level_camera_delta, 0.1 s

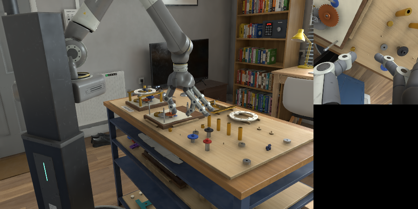R 90 349 1018, 0 100 0, 87 0 -49, 43, tips 0 -34 176, 30 125 157, 0 32 178, -30 123 158. Base. Camera 461, -1 30 95, 100 5 0

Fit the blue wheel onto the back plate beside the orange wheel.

R518502448500489499499t500500500i500500500m500500500r500502498 B500500500
